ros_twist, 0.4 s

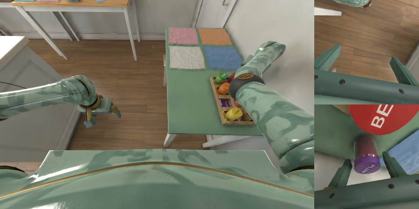R 615 -558 871, 32 -33 -89, 71 71 0, 68. L 321 242 884, 0 0 -100, -1 100 0, 110. Base. Head 0 62. Camera 131 0 1353, 47 0 -88, 0 -100 0

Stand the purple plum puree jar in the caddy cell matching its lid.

right_twist: {linear: {x: 0.000, y: -0.001, z: -0.001}, angular: {x: 0.00, y: 0.00, z: 0.00}}
right_gripper: {position: 0.029}
left_twist: {linear: {x: 0.000, y: 0.000, z: 0.000}, angular: {x: 0.00, y: 0.00, z: 0.00}}
left_gripper: {position: 0.110}
cmd_vel: {linear: {x: 0.000, y: 0.000}, angular: {z: 0.000}}
head: {pan: 0.00, tilt: 0.00}
